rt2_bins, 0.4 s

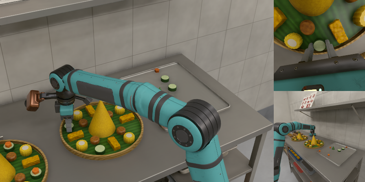R 734 379 26, 0 0 -100, -97 26 0, 37. Base. Camera -423 566 1023, 75 -31 -58, -37 -93 2

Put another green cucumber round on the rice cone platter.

0 128 126 128 128 128 128 173 128 128 128
